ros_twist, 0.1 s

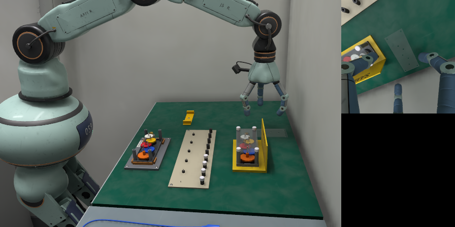R 649 -65 94, -2 0 -100, 92 40 -1, 90, tips 0 -53 147, 45 26 146, -46 27 146. Base. Camera 426 -980 475, -6 92 -38, 100 3 -8

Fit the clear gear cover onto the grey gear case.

twist: {linear: {x: 0.012, y: 0.004, z: -0.144}, angular: {x: 0.01, y: -0.04, z: -0.05}}
gripper: {position: 0.090}
thumb: {thumb_x: 0.000, thumb_y: 0.000, thumb_z: 0.000}
index: {index_x: 0.000, index_y: 0.000, index_z: 0.000}
middle: {middle_x: 0.000, middle_y: 0.000, middle_z: 0.000}
cmd_vel: {linear: {x: 0.000, y: 0.000}, angular: {z: 0.00}}
